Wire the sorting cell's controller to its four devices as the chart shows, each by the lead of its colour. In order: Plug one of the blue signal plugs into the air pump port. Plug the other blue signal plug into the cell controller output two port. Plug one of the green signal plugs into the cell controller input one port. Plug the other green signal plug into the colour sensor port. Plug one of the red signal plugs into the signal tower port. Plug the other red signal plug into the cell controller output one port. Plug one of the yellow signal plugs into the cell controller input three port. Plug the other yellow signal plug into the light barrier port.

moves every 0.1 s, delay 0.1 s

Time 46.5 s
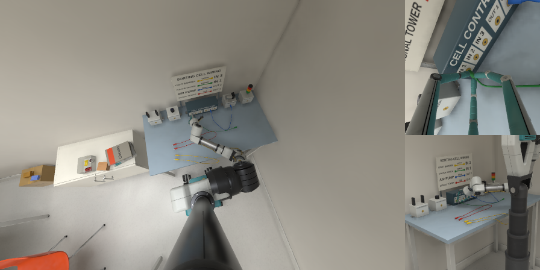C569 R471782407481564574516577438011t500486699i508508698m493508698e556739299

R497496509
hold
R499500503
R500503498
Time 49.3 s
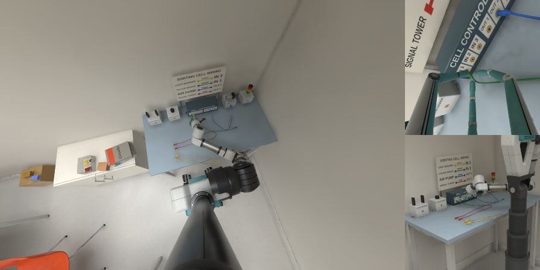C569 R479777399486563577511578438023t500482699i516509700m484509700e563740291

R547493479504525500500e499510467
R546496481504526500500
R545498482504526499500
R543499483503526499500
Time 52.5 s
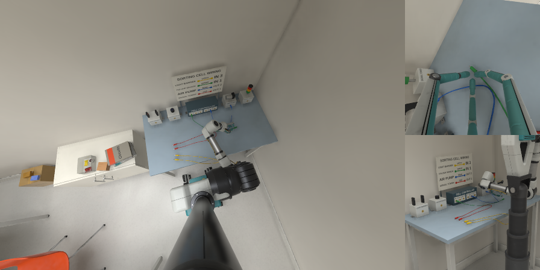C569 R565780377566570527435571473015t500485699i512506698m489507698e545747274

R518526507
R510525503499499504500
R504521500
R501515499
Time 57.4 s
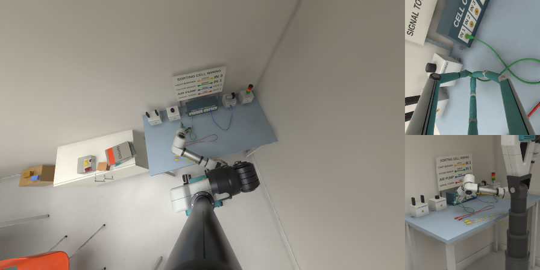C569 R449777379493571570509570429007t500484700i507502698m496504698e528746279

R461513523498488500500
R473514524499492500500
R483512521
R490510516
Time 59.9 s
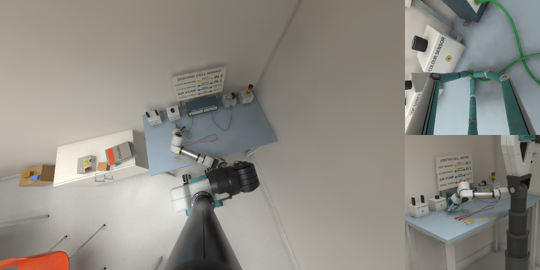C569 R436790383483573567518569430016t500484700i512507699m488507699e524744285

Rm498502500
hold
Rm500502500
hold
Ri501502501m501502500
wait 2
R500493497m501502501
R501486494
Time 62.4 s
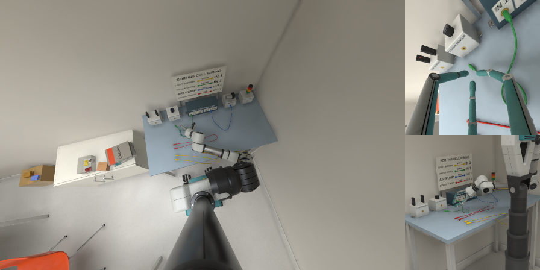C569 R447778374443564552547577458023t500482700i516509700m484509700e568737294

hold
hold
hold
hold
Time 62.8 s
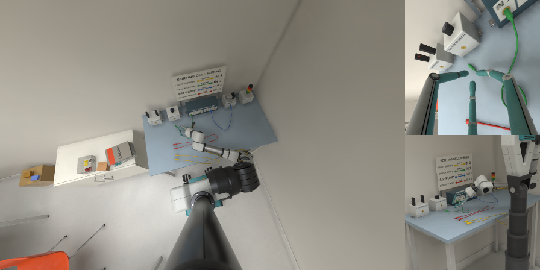C569 R447779374442564551548577458023t500482700i516509700m484509700e568737295

hold
hold
R500499498
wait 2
R495502502t500502499i497499499m502498499
R490506506t500511496i487493495m513492495
R483512512t500503500i497499500m502498500
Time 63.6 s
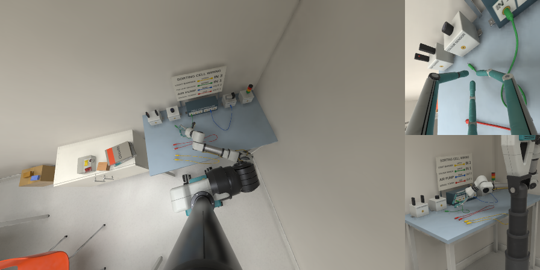C569 R447779375442564551548577458020t500484699i514508699m486508699e568737295

R478516516t500506498i491495497m509495497e477504507
R477520518t500516494i480488491m520489491e474504507
R477521518t500498501i504502501m497502501e474504506
R482521514500500500500e478503505
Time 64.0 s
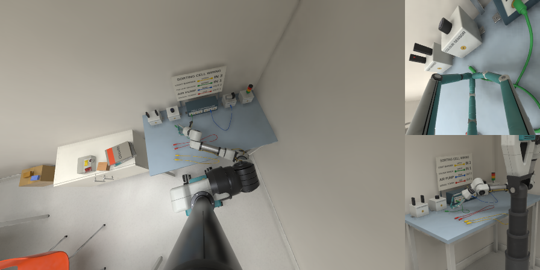C569 R441784380442564551548577458000t500494696i504502696m496502696e562738297

R486519511m493505503e483502503
R491516506e489502501
R495512503e493501500
R497507501e497501499
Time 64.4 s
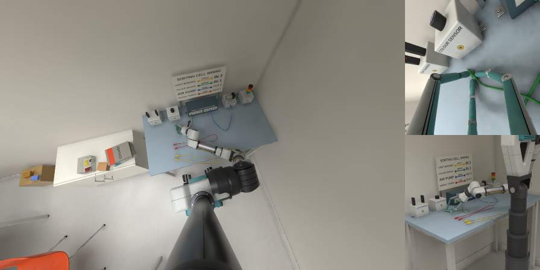C569 R437791383442564551548577458014t500486699i512506699m489506699e555739298

Ri500501501
Rm499502501
hold
Ri501503501
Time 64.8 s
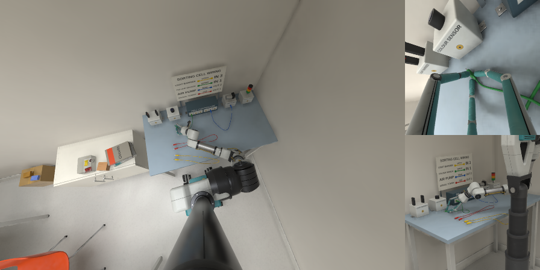C569 R436791384442563551548577458012t500486699i511505699m489505699e554739298

Ri501504501m498504501
Ri485494495m515493495
Ri480491492m520491492
Ri483493493m517492493
Ri485498495m515498495
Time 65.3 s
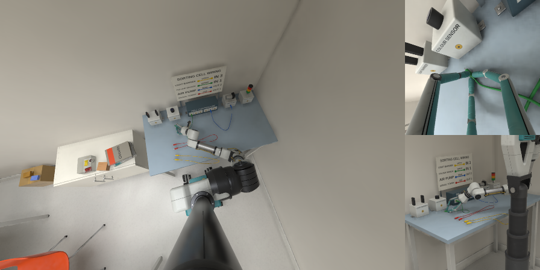C569 R436792384442564551548577458007t500486699i507500697m493500697e554739298

Ri486500496m514500496
Ri486501496
hold
hold
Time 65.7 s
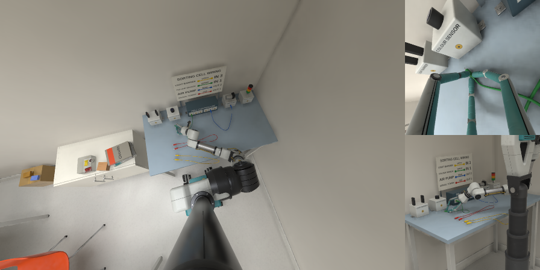C569 R436792384442564551548577458007t500486699i507501698m492501698e554739298

hold
hold
R499492499
R499483499
R499474499499503499500
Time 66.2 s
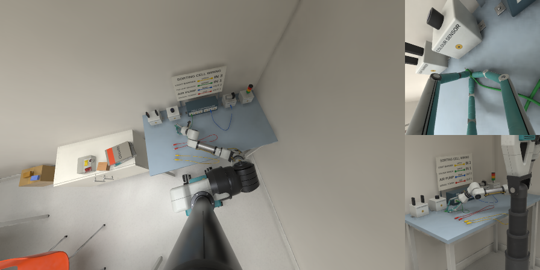C569 R436790384442564551548577458007t500486699i507502698m492502698e555739298

R498469499498507498500
R497469498497514497500
R495472498497519496500e467509488
R495477497497523497500
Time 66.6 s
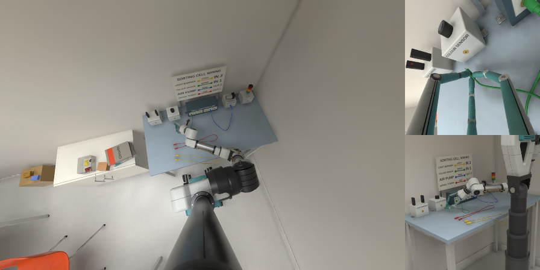C569 R436783384448566554546575452007t500486699i507502698m492502698e553739299

R494479498499526498500
R494484500501527500500
R493489502504526502500
R493496503507524503500
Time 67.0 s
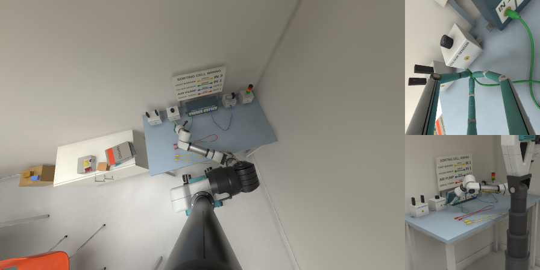C569 R436777384464568564533574441007t500486699i507502698m492502698e541742294

R493504504508521503500
R494512505507516502500
R494515506505511501500
R495516506
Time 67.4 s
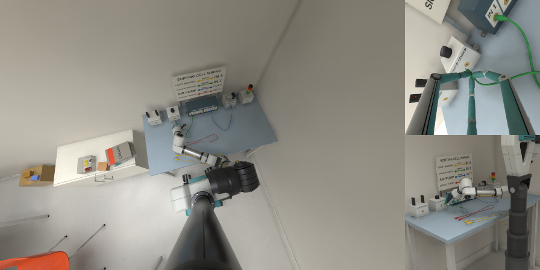C569 R435778387477562575518578441007t500486699i507502698m492502698e530744288

R497514505502503500500
R498509504
R499505502501500500500
hold
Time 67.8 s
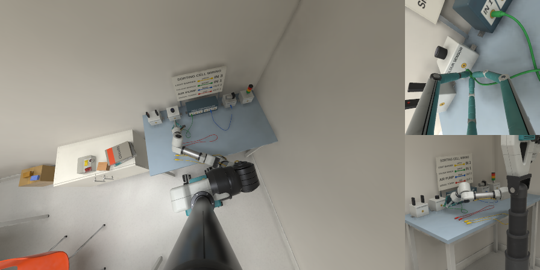C569 R435782389480560577515580442007t500486699i507502698m492502698e527744288

hold
R500499499
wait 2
R499499501499501500500
R498499504
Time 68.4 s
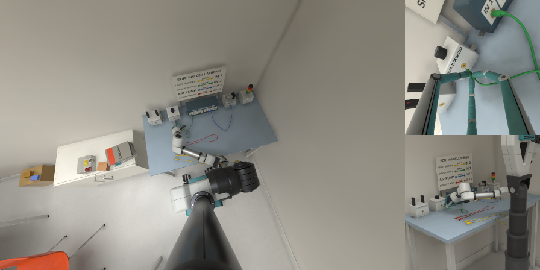C569 R435783389480560577515580442007t500486699i507502698m492502698e527744288

R497499506498502500500
R497499507
R497499509
R496498510
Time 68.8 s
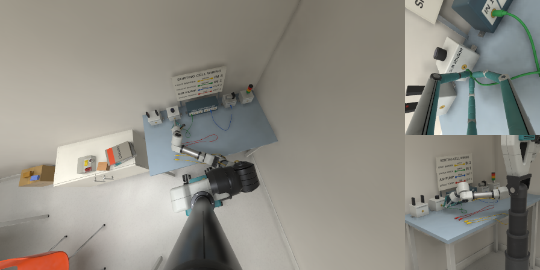C569 R434783392481562576514579440007t500486699i507502698m492502698e525743289

R496497511
R496497510
R497497509
R498497509
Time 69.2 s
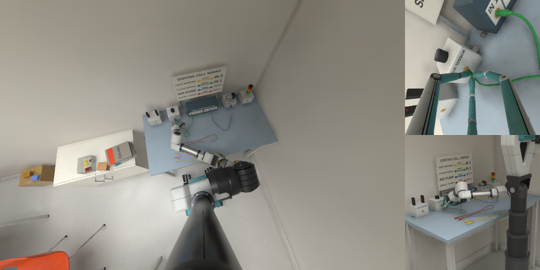C569 R433783395481562576514579440008t500486699i507504698m493504698e523742292

R498497509
R498496507
hold
hold
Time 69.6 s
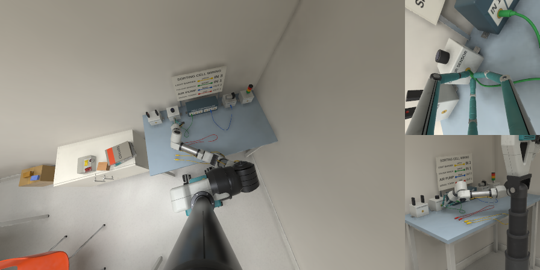C569 R433782396481562576514578439009t500486699i507506698m493506698e523741293

R499498505
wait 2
R499499505
R499499506
R499498507
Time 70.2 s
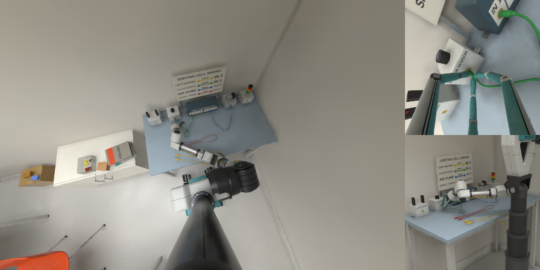C569 R433782397481562576514578439009t500486699i507507698m493507698e522741294

R498497509i486494495m514493495
R498496510
R498496511
R498497510
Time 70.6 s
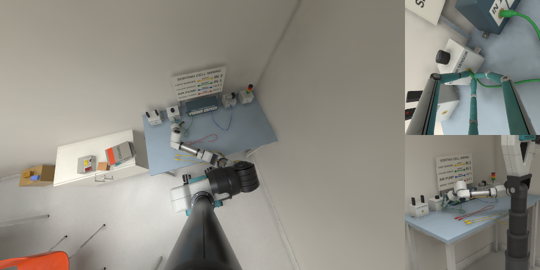C569 R433782398481562576514578439010t500486699i508507698m493507698e522741295

hold
R500500503
R501503498
R501505495
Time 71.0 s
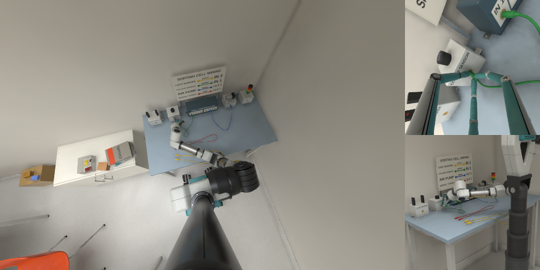C569 R432782398481563576514578439011t500486699i508508698m493508698e521741295

R502505493
R501504494
hold
hold
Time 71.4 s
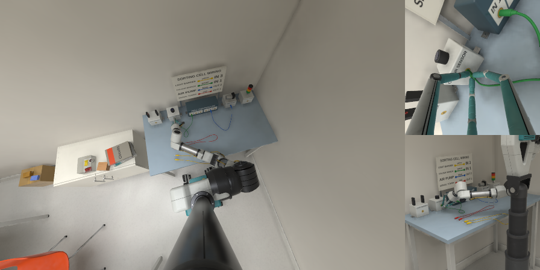C569 R433783396481562576514579440006t500486699i507502698m493502698e523741292

hold
hold
Rt500499500i506507502m494507502
Rt500496500i511510502m490510502
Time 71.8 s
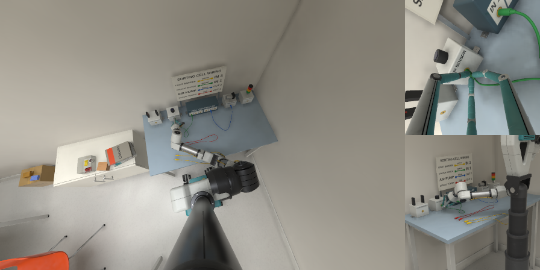C569 R433783396481562576514579440007t500486699i508502698m492501698e523742292

Ri512511502m489511502
Ri506504500m494505500
Ri500499500m500499500
Ri497498500
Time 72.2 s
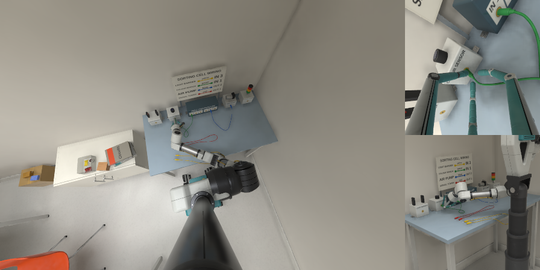C569 R433784395481562576514579440027t500482699i518511700m482511700e523742292

hold
hold
hold
R501492495e499502495
R503486490
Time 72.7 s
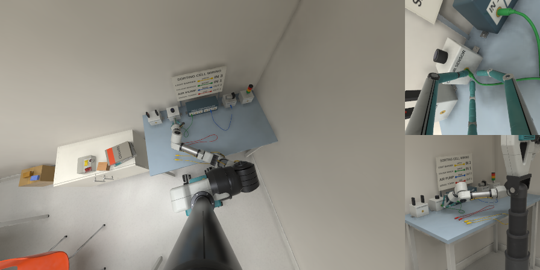C569 R433784396481562576514579440023t500482699i516509700m484509700e523742292

R506481482501497500500
R510481476503493500500
R513484473506487501500
R515487472508482503500
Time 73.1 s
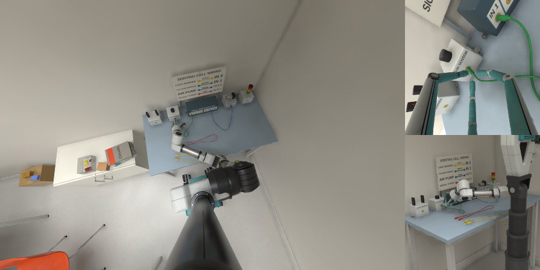C569 R436778390477560576517580442023t500482699i516509700m484509700e529744288

R516491473509478504500
R515494473509476504500
R515495475508475505500
R515497475507475505500
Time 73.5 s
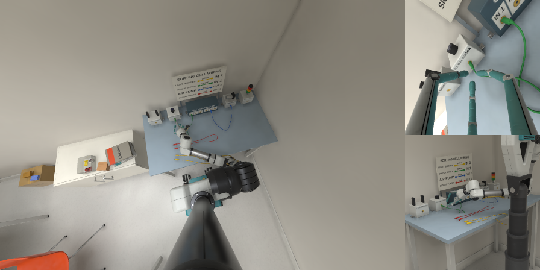C569 R439775382457552574526586455023t500482699i516509700m484509700e549744286

R515498477506474505500
R515499477505474505500
R514499478504473504500
R514499480503473503500
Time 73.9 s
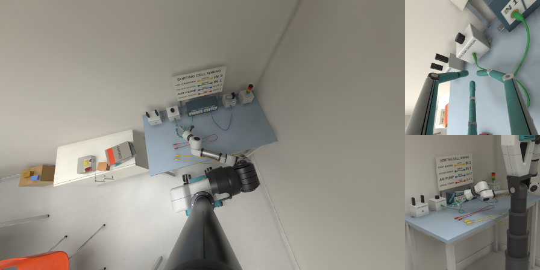C569 R441774374436545562532589468023t500482699i516509700m484509700e568739290

R513499480502473502500
R513499481500473501500
R513499481499473499500
R513498481498473498500
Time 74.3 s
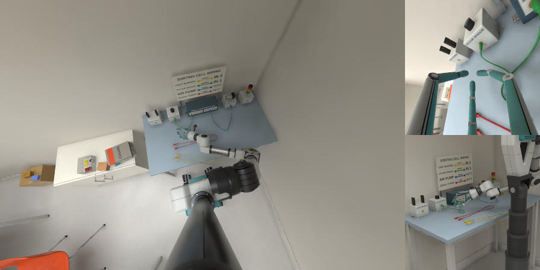C569 R443774368422543545538590479023t500482699i516509700m484509700e579731297

R513498482498473496500
R512498481498474494500
R512499481498474492500
R511499481498474491500
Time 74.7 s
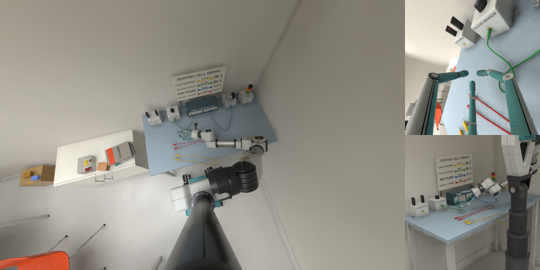C569 R446774359414548519547588490023t500482699i516509700m484509700e589709318

R511500481499475490500
R511500481499475489500
R509502481500477489500
R507502482501479489500
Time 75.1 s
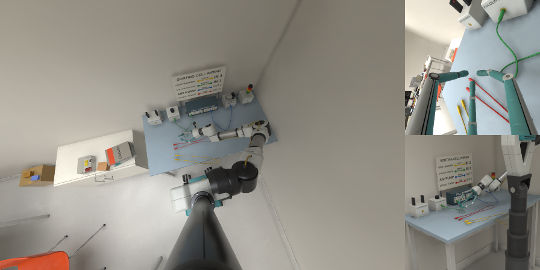C569 R449775352416555499555584501023t500482699i516509700m484509700e587693332

R503504484501482490500
R500505487501485491500
R498506491501489493500
R496505494501492495500
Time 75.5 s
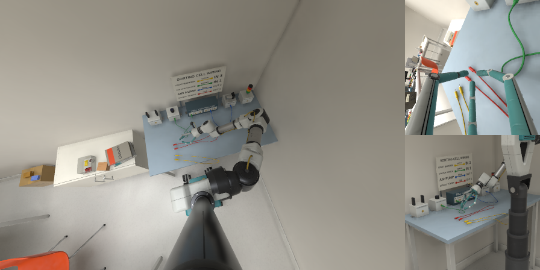C569 R450777347423562485561578512023t500482699i516509700m484509700e578678343

hold
hold
hold
R499500499500499500500
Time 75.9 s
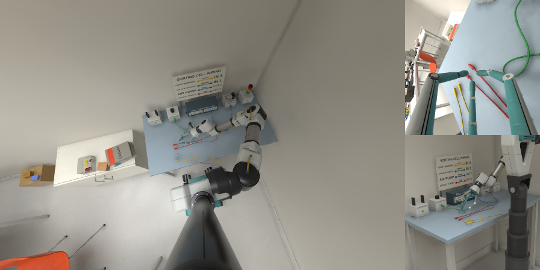C569 R450778345426565481563576516023t500482699i516509700m484509700e572674347

hold
R499499499
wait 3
R494502497i499499500m501499500
R488506496t500509497i487492495m513493495
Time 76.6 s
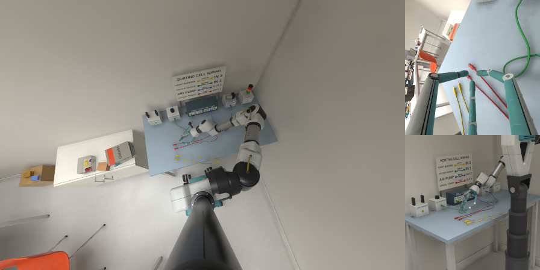C569 R450778345426565480563576517023t500482699i516509700m484509700e572674347

R480512493t500502500i498498500m503499500
R473518491500499500500t500505499i493495498m508496498
R471522491t500517494i480488491m520488491
R471523491t500501500i498499500m502499500
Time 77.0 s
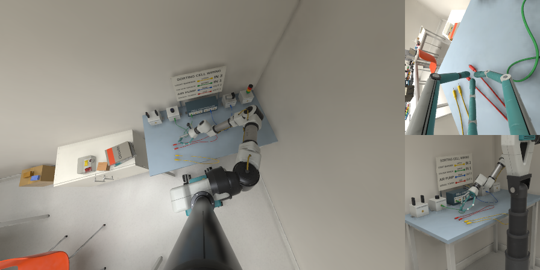C569 R445781344426565480563576517011t500486699i510505698m491506698e568677347

R477523493t500494503i507505503m492505503
R482520494
R488516496e487513498
R493512497e492508499
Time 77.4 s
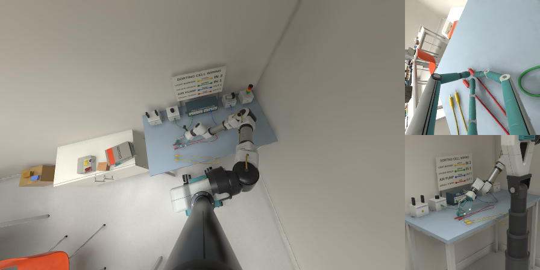C569 R438788342427565479562576517012t500487699i510505699m489506699e561685347

Ri501501500e495503500
hold
hold
Ri501503501m499503501
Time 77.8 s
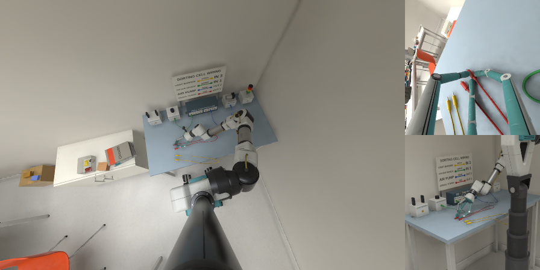C569 R436791342426564479562577517013t500486700i511505699m488505699e559687347

Ri501504501
Rm499504502
Ri485494495m515494495
Ri480492493m520492493
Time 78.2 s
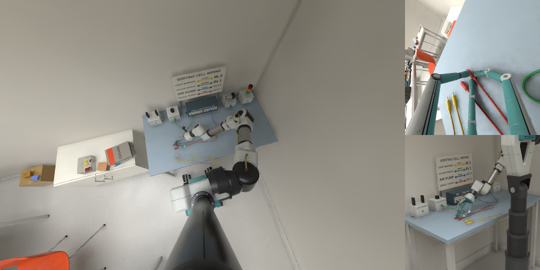C569 R436791342426564480562576517013t500486700i511505699m489504699e558687347

Ri483493494m517493494
Ri486497495m515498495
Ri486499496
Rm514500496
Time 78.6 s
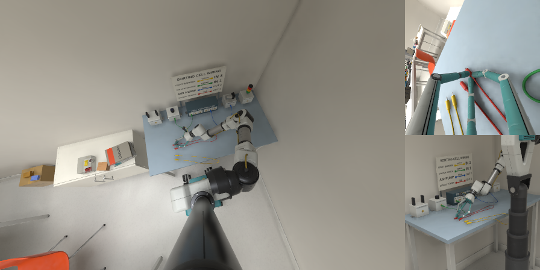C569 R436792342426565480562576517006t500486700i507501698m493500698e559687347

Ri486498495
hold
hold
hold
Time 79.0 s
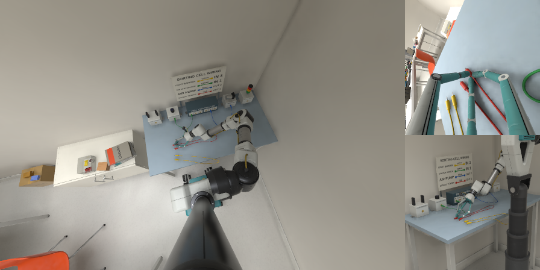C569 R436792342426565480562576517007t500486700i507501698m492501698e559687347

R500492499
R501483500
R506469502500501499500
R514460505500503499500
